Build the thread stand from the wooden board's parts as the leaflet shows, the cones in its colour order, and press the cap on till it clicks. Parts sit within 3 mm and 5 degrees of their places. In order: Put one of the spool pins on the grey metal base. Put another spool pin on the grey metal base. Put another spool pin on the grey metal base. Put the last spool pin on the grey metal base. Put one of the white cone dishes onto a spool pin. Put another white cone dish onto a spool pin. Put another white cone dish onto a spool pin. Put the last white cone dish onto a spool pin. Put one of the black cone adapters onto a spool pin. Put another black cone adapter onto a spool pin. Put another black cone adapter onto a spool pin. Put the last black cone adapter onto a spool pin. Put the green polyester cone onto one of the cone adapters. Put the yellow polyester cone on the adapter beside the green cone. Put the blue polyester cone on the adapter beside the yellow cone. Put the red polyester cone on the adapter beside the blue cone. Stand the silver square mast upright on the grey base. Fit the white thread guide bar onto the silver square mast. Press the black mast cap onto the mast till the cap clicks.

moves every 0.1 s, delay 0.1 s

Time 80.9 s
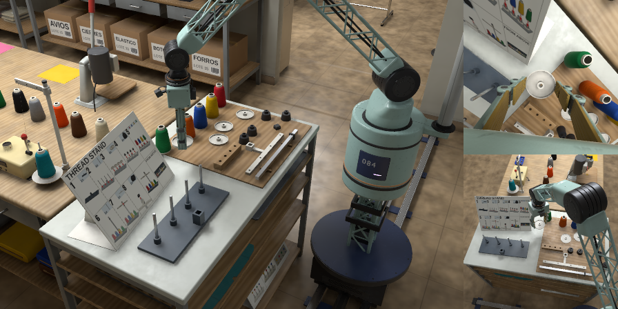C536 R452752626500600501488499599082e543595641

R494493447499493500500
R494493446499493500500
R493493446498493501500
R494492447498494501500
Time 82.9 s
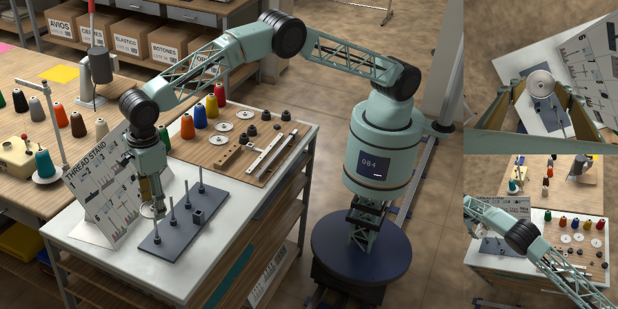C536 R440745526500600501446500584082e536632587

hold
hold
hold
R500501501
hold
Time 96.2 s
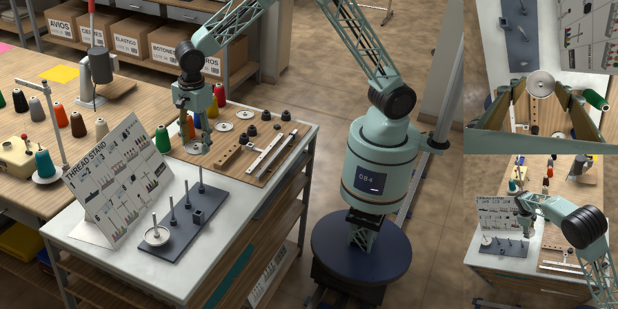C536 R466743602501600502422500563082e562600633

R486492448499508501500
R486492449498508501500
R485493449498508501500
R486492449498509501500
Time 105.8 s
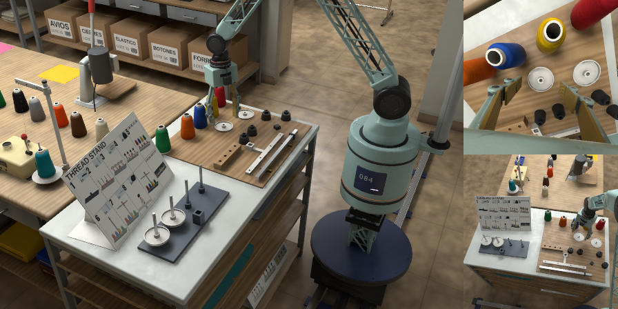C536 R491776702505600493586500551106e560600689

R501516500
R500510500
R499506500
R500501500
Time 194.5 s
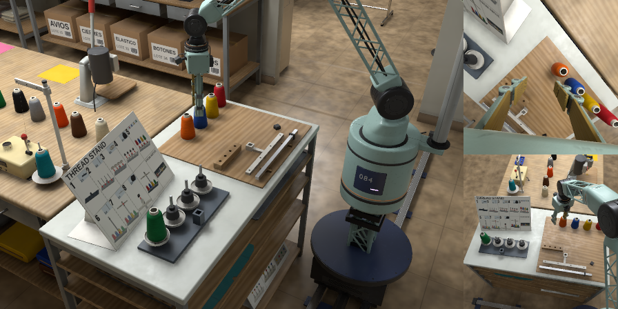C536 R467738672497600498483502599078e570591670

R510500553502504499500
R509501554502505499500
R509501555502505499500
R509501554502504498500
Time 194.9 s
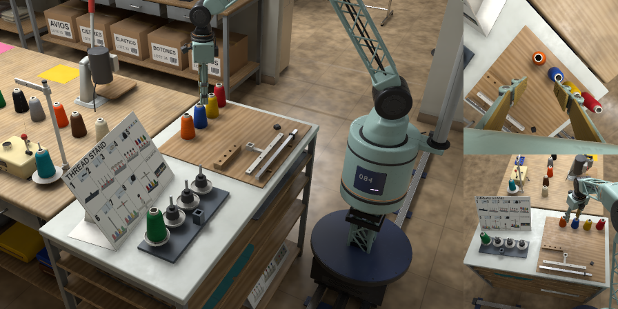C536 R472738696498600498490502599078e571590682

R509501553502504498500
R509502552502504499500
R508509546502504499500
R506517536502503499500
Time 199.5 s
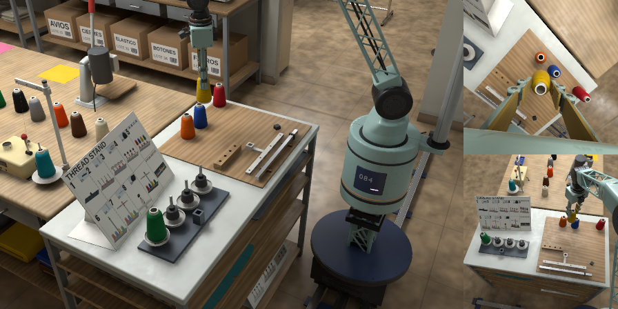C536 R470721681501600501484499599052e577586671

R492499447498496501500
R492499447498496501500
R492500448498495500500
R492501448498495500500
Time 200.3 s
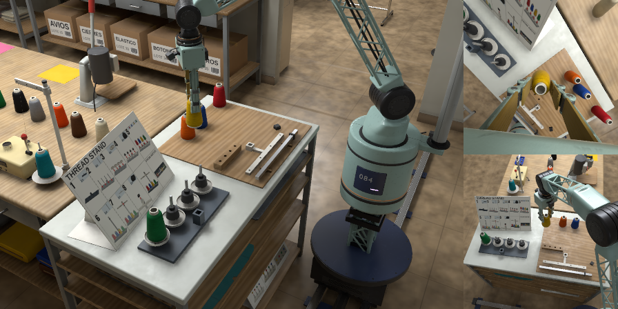C536 R463720635500600502470498595052e571590651

R492500448498496500500
R492499448498495500500
R492499447498495501500
R492500447498495501500
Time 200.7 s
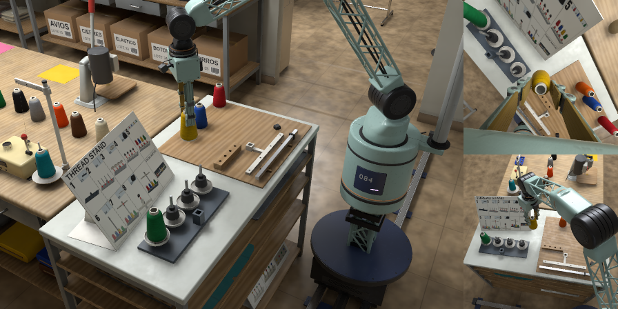C536 R460720611501600501464499593052e566595640

R492499447499495501500
R492500448499496500500
R492500448498496500500
R492500448498495501500
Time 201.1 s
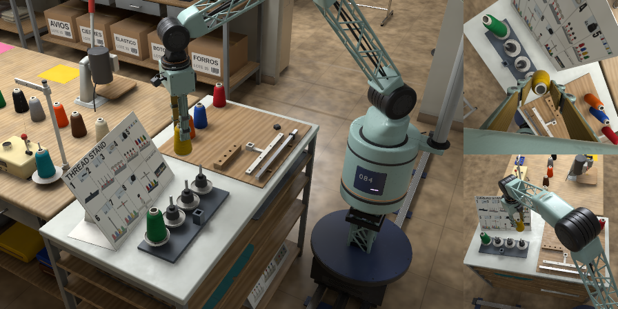C536 R456720588501600501457499590052e561602628

R492500448498495501500
R492500447499495501500
R492500447499495500500
R492500447498496500500
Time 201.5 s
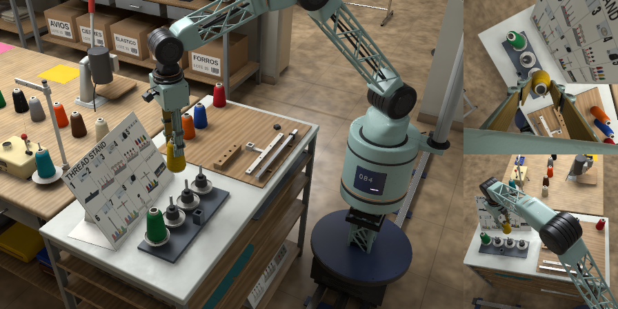C536 R453719564501600502450499587052e556611614

R492505453498496501500
R494515462498496501500
R496519475
R498518490
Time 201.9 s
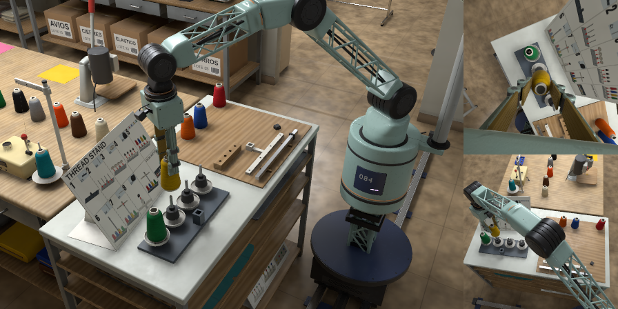C536 R450725547501600501446499584052e551620604

R499512499
R500506502499500501500
hold
R500500501
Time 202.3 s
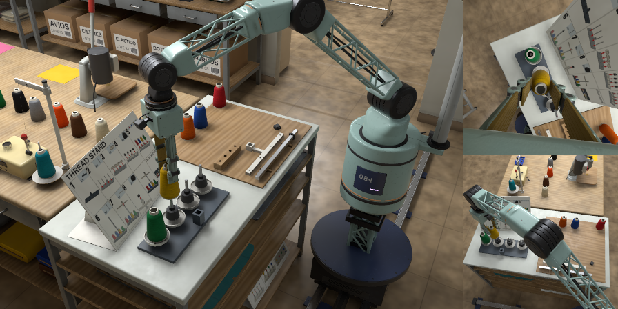C536 R450728547500600500446500584052e551620604

hold
hold
hold
R501509500
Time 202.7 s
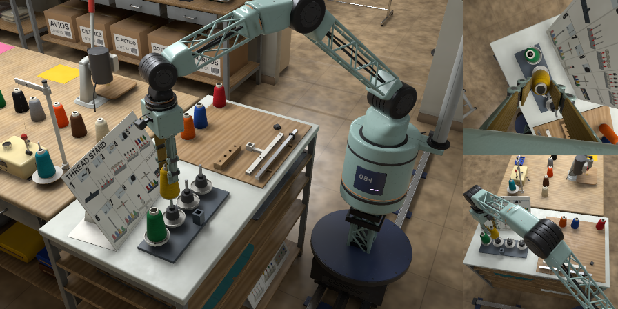C536 R450728547500600500446500584052e551620604

R501519500
R500526499
R501528500
R500529500
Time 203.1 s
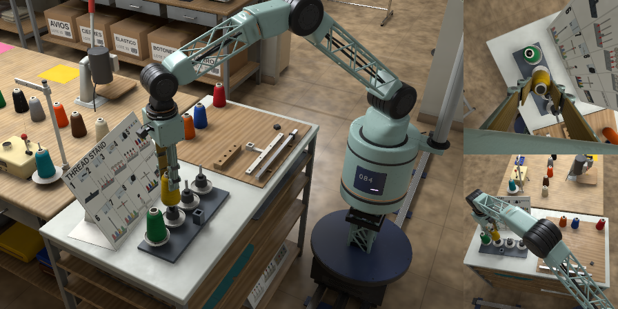C536 R450739547500600500446500584052e549623603

R500529500
R500527500
R500524500
R500518500
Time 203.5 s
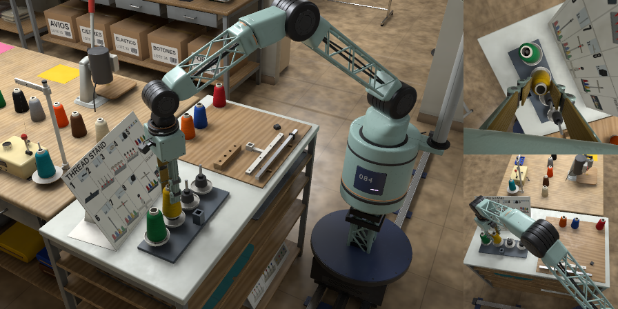C536 R450751547500600500446500584052e547626602

R500512500
R501507501
R500503501
R500500500
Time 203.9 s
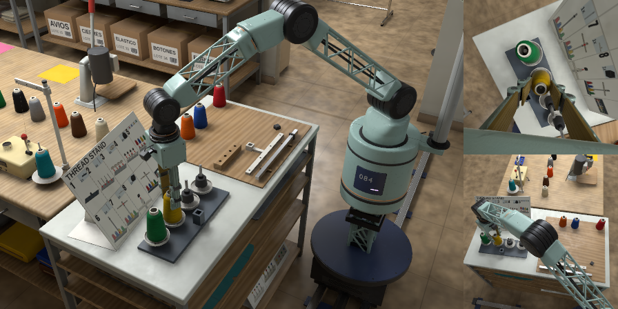C536 R450755547500600500446500584052e546627601

hold
hold
R500500500500500500520
hold
hold
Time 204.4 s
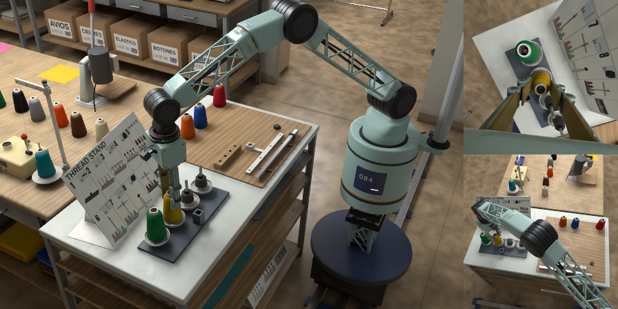C536 R450755547500600500446500584059e546627601

hold
hold
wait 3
R500489500
R500476501
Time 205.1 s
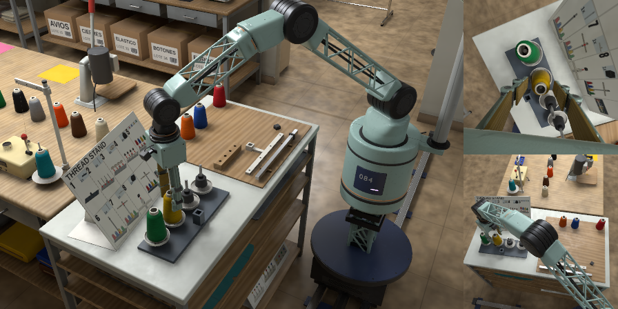C536 R451755547500600500446500584072e546627601

R501461505
R501457512500501500500
R503469529500503500500
R504488546500505499500
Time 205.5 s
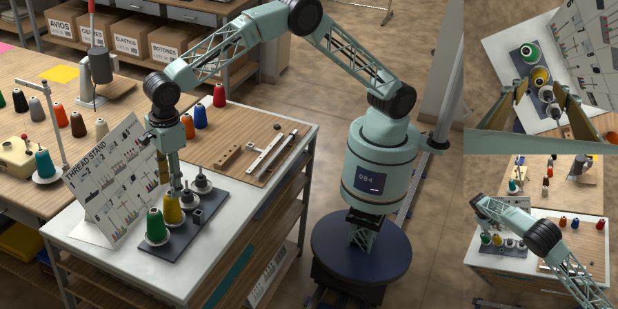C536 R451738551499600500447500585072e551618607

R504499555500506499500
R505499556500506499500
R505499555501505499500
R505500555501505499506
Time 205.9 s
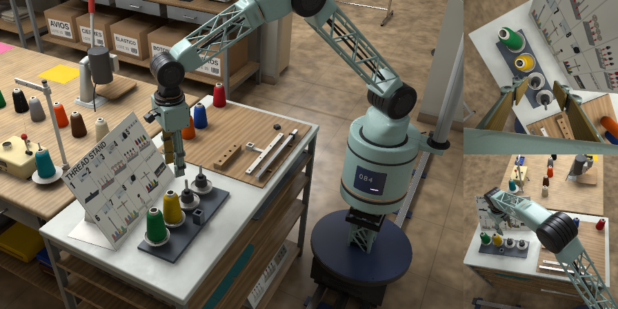C536 R453737575499600499455501589072e555609621

R505501555501506499500
R505500556502506499500
R505500555502505499500
R505500555502505499500
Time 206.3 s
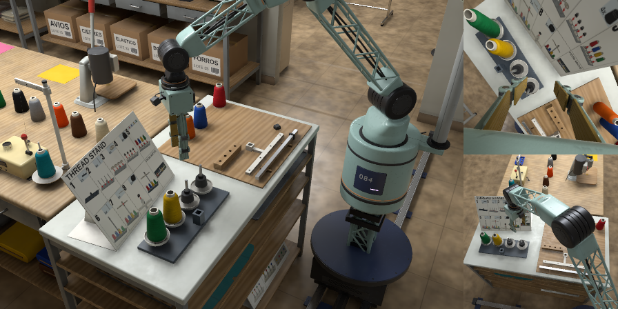C536 R455738599500600499462501593078e558602634

R505500556502506499500
R505501555502506500500
R504501555502505500500
R505500556501505499500
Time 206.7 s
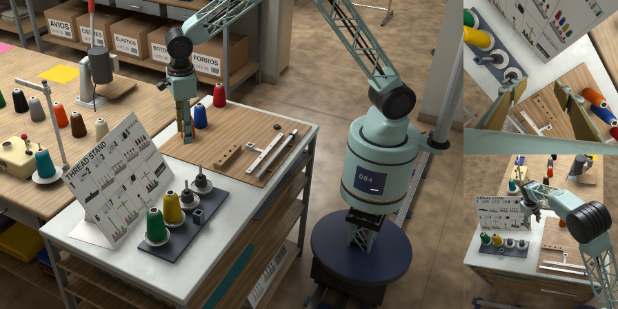C536 R458738624499600499470501596078e561598647

R505501556501506499500
R505500555502506500500
R505500554502505500500
R504500555502505499500
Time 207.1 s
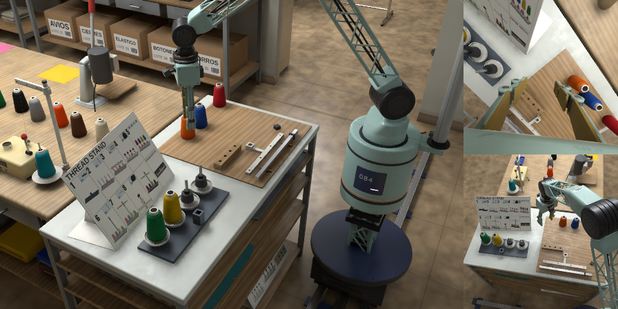C536 R460738648499600498479501598078e563595659

R504501556502506499500
R505501555502506500500
R505500555502505500500
R504500555502505500500
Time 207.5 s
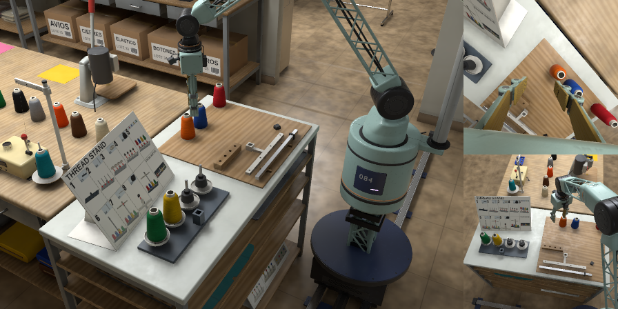C536 R462739673500600498487501599078e564594671

R504501555502506499500
R505502554502506499500
R504509548502505500500
R503516538502504500500
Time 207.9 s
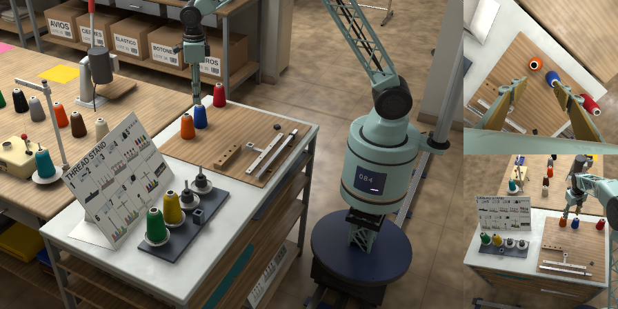C536 R464739697500600498496502600078e564595682

R501519521
R500517506
R500511499
R500506499
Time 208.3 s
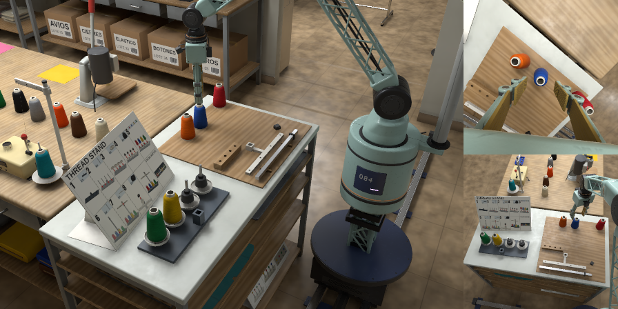C536 R465747705500600499498501600078e561598685

hold
hold
R500510500
R500521500
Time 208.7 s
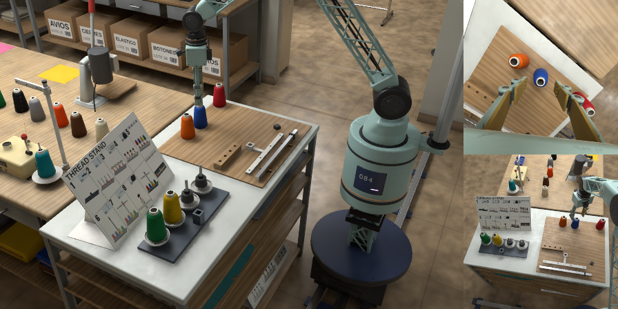C536 R465748705500600500498500600078e560598685

R499528500
R500527499
R500522499
R500517500
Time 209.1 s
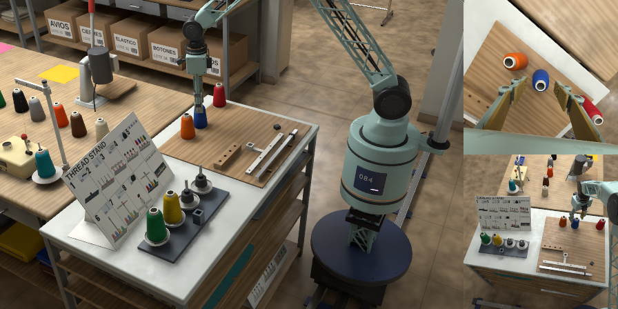C536 R465760705501600500498500600078e555603686

R500509500
R500504500
hold
hold
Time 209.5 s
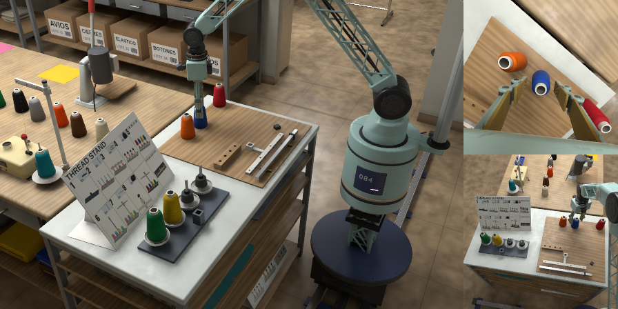C536 R465763705500600500498500600078e554604686

hold
R500500500500500500460
R500500500500500500460
R500500500500500500460
hold
R500500500500500500460
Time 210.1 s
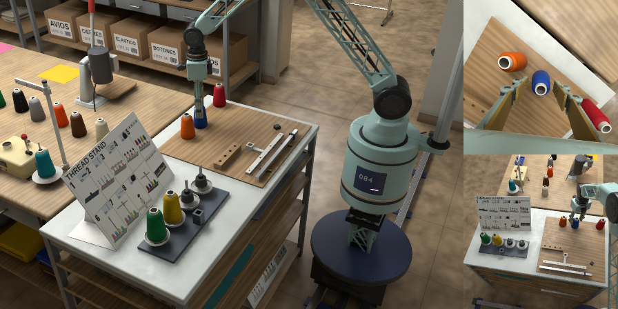C536 R465763705500600500498500600059e554604686

R500500500500500500460
R500500500500500500490
R500500500500500500490
R500494500500500500490
R500483500
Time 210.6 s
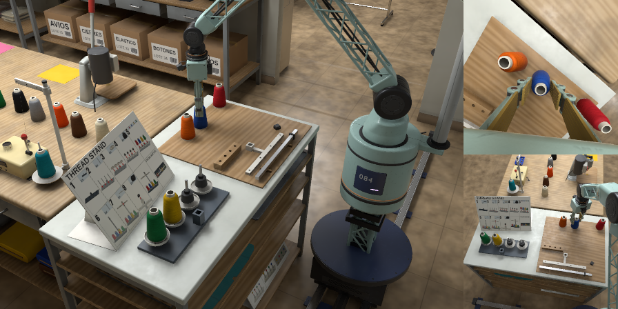C536 R465763705500600500498500600052e554603686

R500468498
R500454495
R500449488
R499450479500498499500
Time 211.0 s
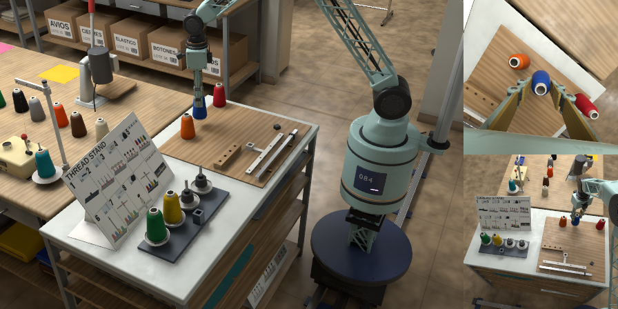C536 R465745702499600500498500600052e563596683

R498459468500497499500
R499468458500498499500
R499477451499497499500
R499486447499496499500
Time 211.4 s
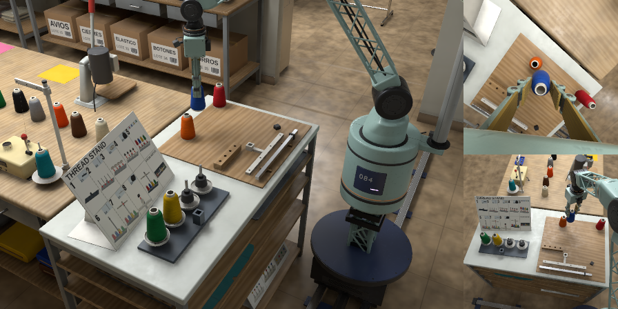C536 R464729685500600501494499600052e569591673

R498492446499497500500
R498495445499497500500
R498495445498496500500
R498496444498496500500
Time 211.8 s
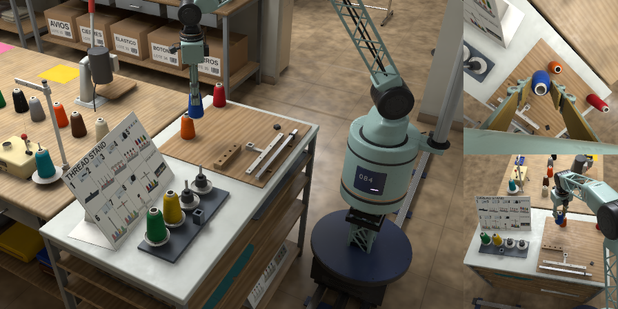C536 R464727661500600502489498599052e570590662

R499495445498497500500
R499496445498497500500
R499496446498496500500
R498496445498496500500
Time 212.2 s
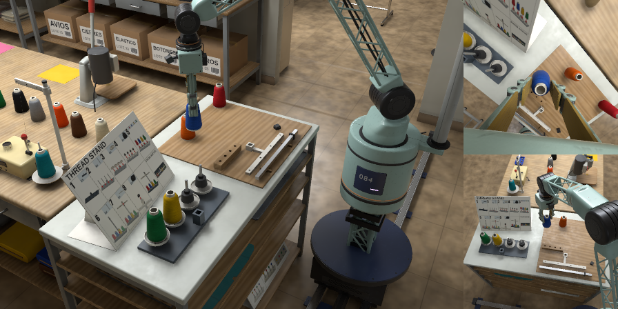C536 R463725636500600501484499599052e569591651

R498496445498497500500
R498496445499497500500
R498496445499497500500
R498496445498496500500
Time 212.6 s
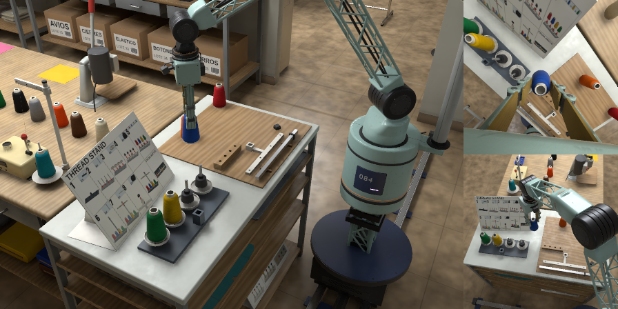C536 R462723612500600502479498598052e568594640

R499496446498496500500
R499496446498497500500
R498497446499497500500
R498496446499497501500
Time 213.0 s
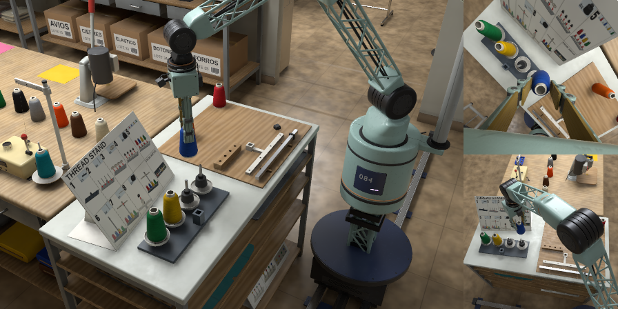C536 R462721587501600502474499596052e565599628

R499501449498497501500
R499509456498497500500
R498516471498498500500
R499518488
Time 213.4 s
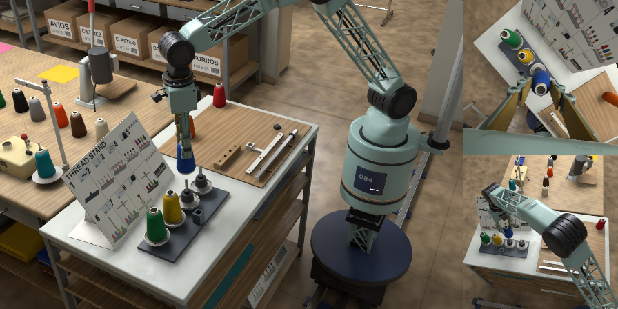C536 R461724568501600502470499595052e562605617

R500513499
R500508501
R500503501
hold
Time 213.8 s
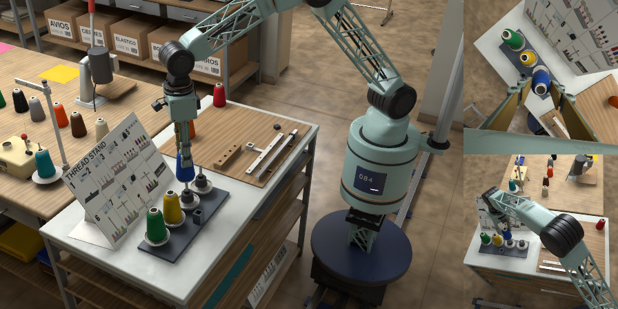C536 R461729568500600500470500595052e561605617

hold
R501509500
R501519500
R500527500
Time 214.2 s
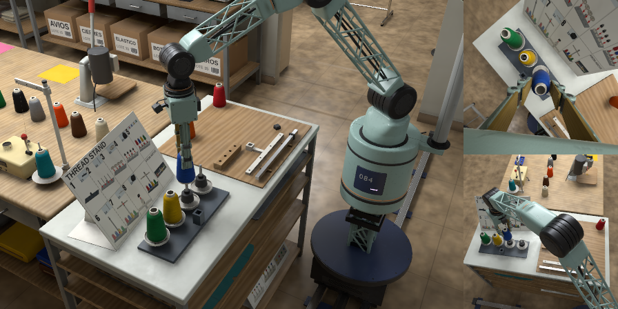C536 R461733568500600500470500595052e560606617

R500527500
R500528500
R500529500
R500527500
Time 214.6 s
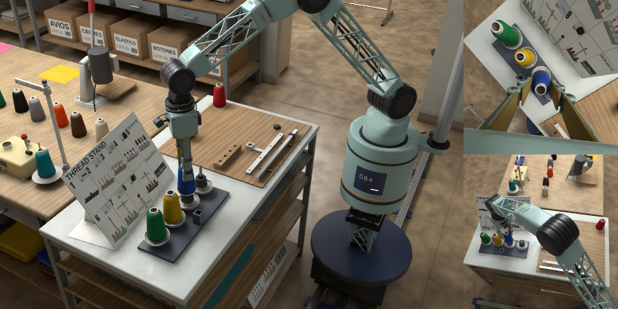C536 R461746568501600500470500595052e556610615

R501524500
R500518500
R500512500
R500506500
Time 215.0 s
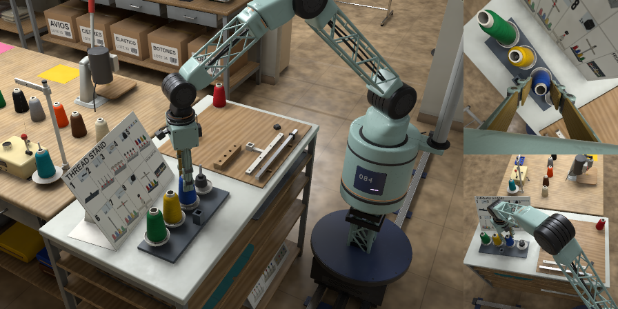C536 R461755568500600500470500595052e554613614

R500503500
hold
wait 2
R500500500500500500520
hold
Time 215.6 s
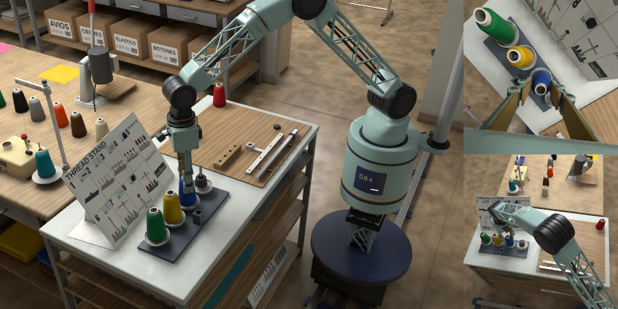C536 R461756568500600500470500595052e553613613

hold
hold
hold
hold
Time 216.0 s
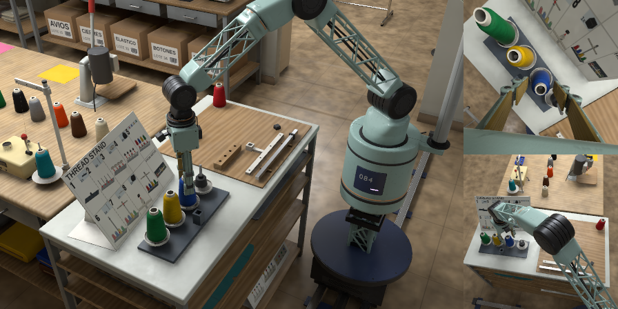C536 R461756568500600500470500595072e553613613

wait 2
R500490500
R500477501
R501462504
R501458509500501500500
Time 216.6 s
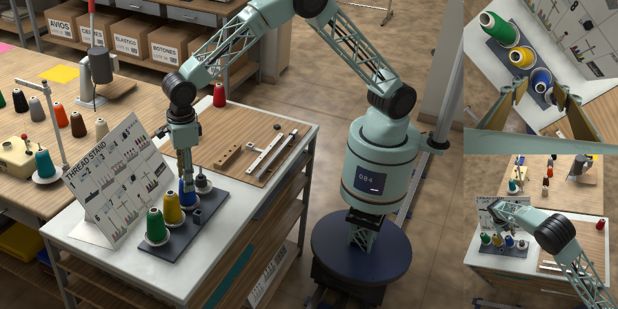C536 R461749568500600500470500595072e557610615

R503469526500503500500
R506486543500505499500
R506497552500507499500
R507500553500507499500
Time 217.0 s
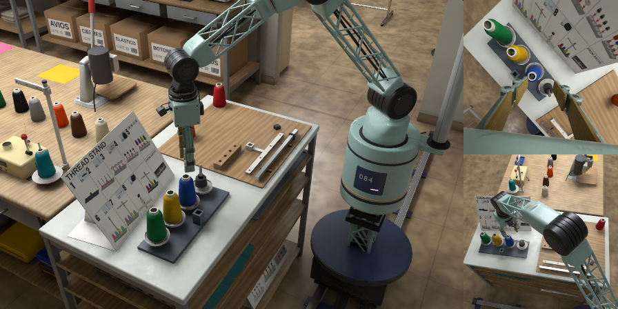C536 R463738582499600499475500597072e562601626

R507500553501507499500
R507501553502507499506
R507500553502506500500
R506500554501506500500
